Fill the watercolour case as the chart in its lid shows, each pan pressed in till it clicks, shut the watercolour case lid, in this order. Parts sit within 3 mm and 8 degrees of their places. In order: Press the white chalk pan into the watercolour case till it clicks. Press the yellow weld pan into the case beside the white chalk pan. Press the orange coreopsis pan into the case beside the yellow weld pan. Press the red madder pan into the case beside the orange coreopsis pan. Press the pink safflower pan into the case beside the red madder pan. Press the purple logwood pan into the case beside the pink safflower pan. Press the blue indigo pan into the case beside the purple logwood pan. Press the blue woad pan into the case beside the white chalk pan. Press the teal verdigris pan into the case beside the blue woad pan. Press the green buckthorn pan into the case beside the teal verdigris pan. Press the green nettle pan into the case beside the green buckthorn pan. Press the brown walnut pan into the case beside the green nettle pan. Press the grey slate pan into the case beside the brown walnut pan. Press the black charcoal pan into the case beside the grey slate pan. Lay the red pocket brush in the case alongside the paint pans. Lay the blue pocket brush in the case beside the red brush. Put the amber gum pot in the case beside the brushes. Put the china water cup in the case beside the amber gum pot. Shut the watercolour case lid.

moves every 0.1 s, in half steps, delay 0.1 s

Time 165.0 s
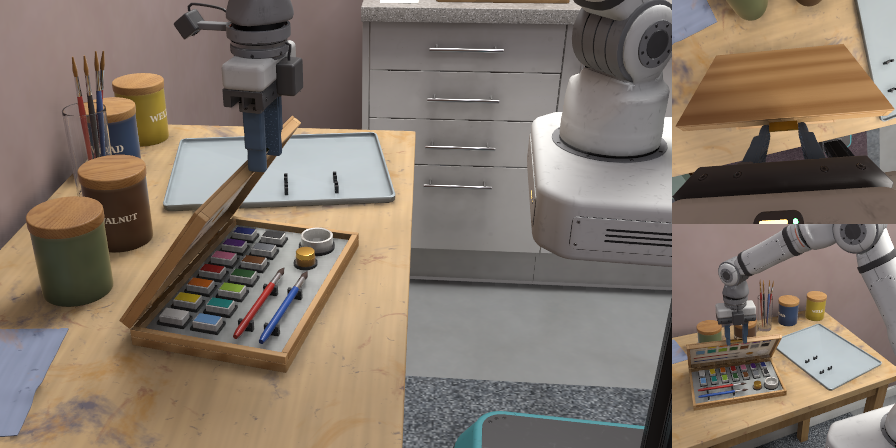C527 R479595469500600500529500596040e550491508

R552558485
R546562486
R541566488
R534570491
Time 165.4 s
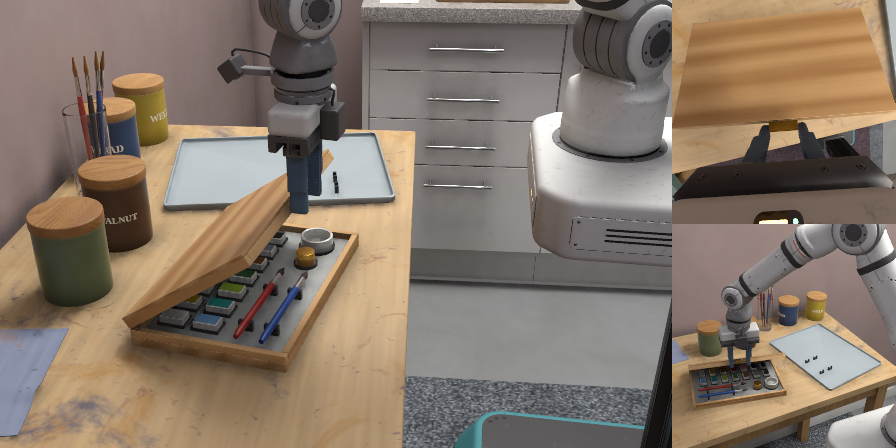C527 R489606466500600501529500596040e551492505

R529572492
R520572494
R515568495
R508556498
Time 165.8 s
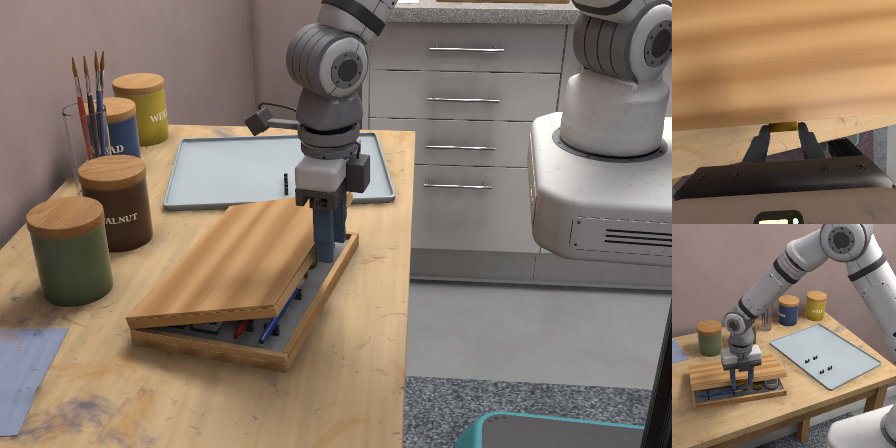C527 R496623464500600501529499596040e548496500

R503542499
R500530500
R499522502
R499512502
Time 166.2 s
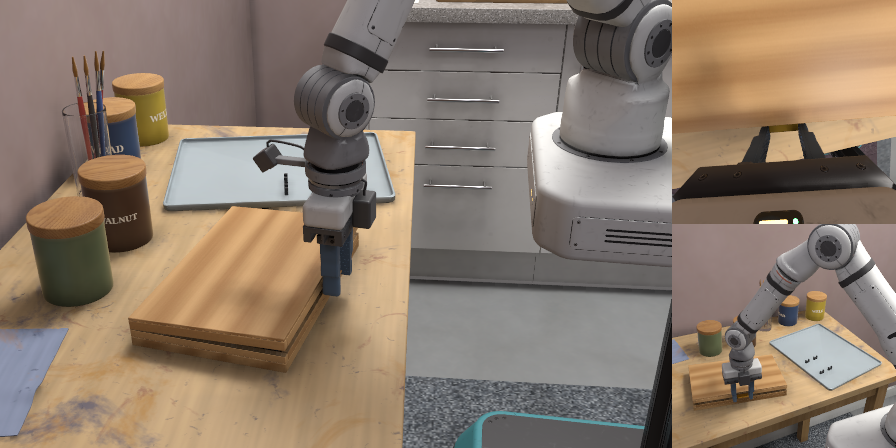C527 R498633463501600501529499596040e544501496

hold
hold
R497502501499500502516
hold
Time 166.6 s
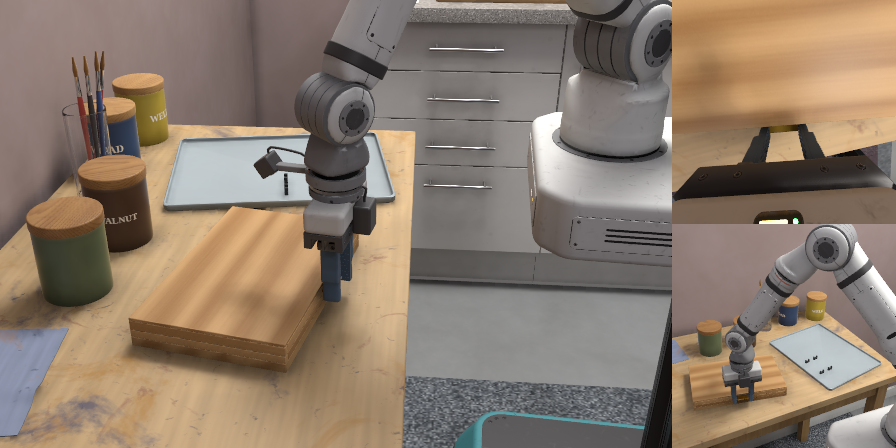C527 R498634463501600501529499596040e543501496

hold
hold
hold
hold
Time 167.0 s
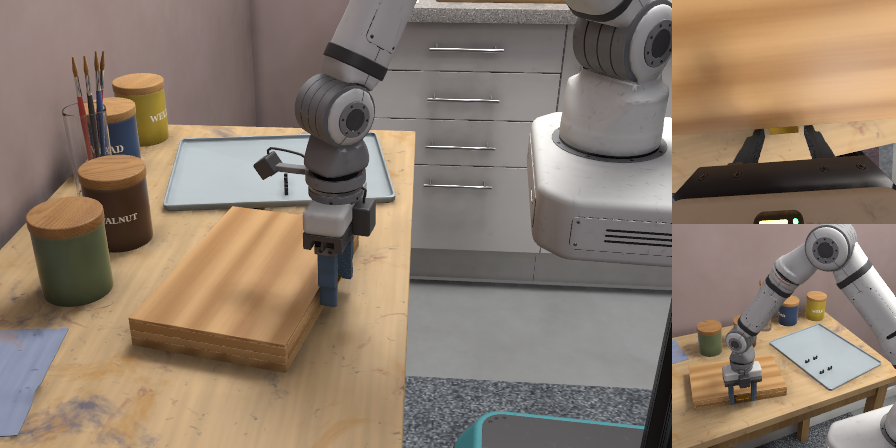C527 R497634463500600500529500596056e543502496

R500492500
R500478500
R502456501
R502434501
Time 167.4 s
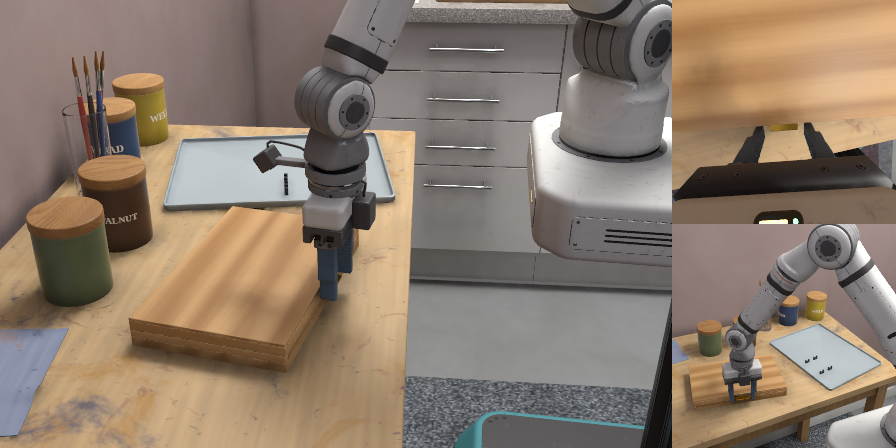C527 R497631463500600500529500596056e544500496

R500422500
R500418500
R498430499
R498448499
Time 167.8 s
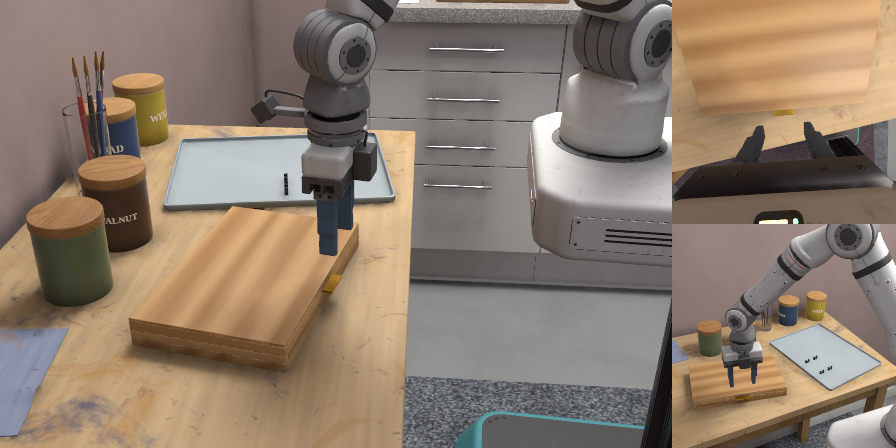C527 R497615463500600500529500596056e551493502

R500470500
R500486500
hold
R500500500
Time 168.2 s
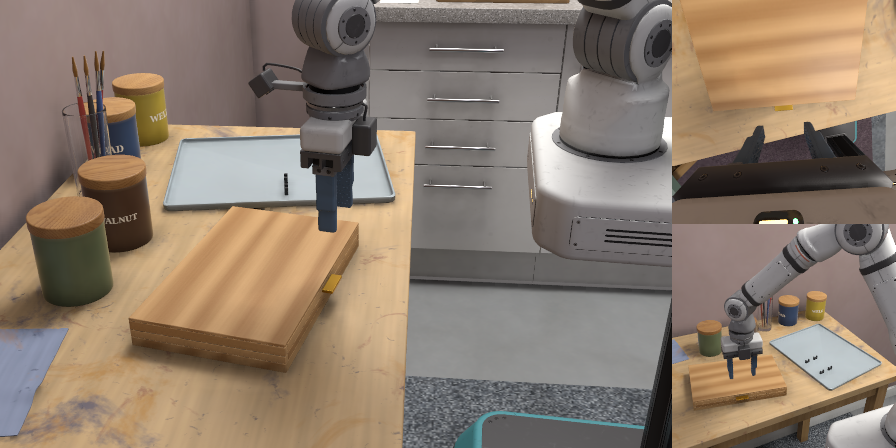C527 R497609463500600500529500596056e555490504

hold
hold
hold
hold
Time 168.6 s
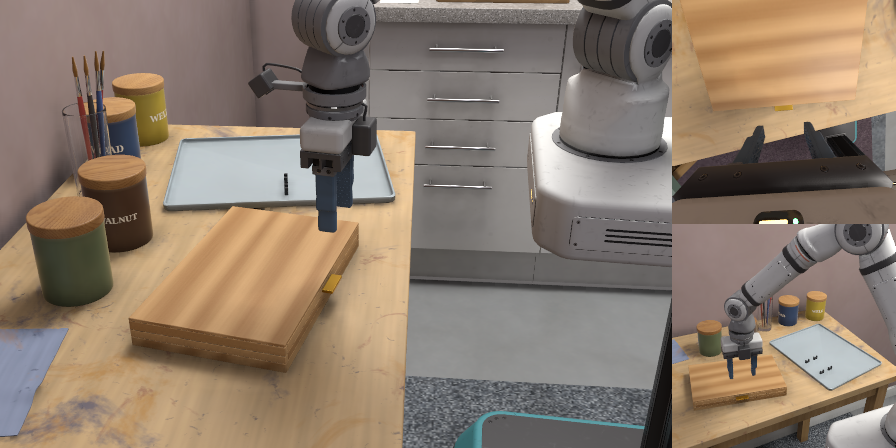C527 R497609463500600500529500596056e555490504

hold
hold
hold
hold
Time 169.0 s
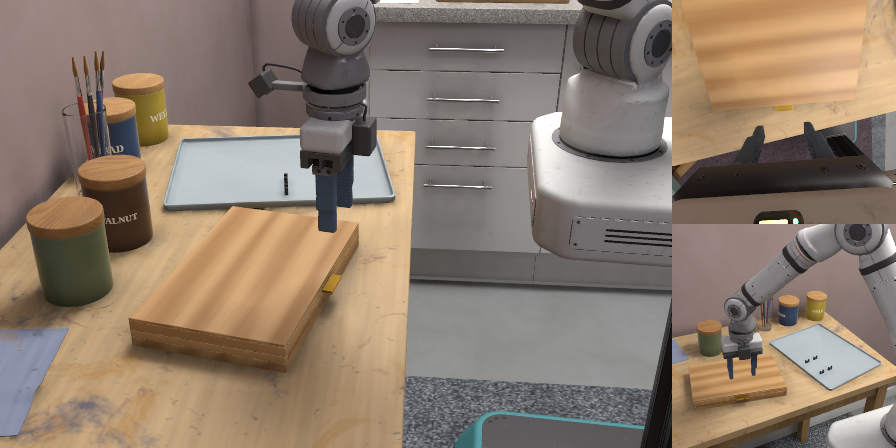C527 R497609463500600500529500596056e555490504

done
